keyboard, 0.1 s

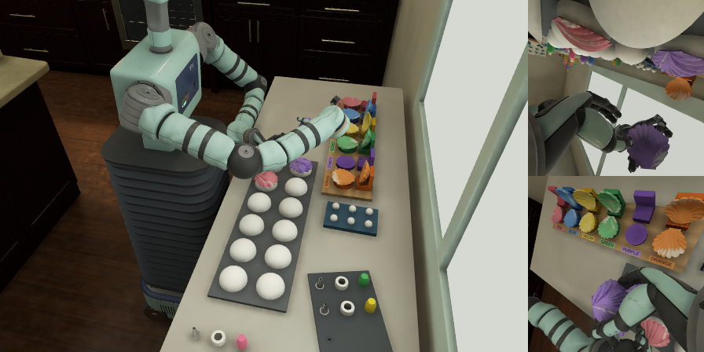R 130 768 1105, -63 24 74, 45 89 8, 71, tips 13 -3 105, 18 81 105, 3 79 105. L 70 799 1084, 91 -41 -5, -2 -17 99, 34, tips 13 -16 105, 18 -63 105, 4 -62 105. Base. Camera 1811, 0 66 75, 100 1 0

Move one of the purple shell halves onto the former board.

R> x15
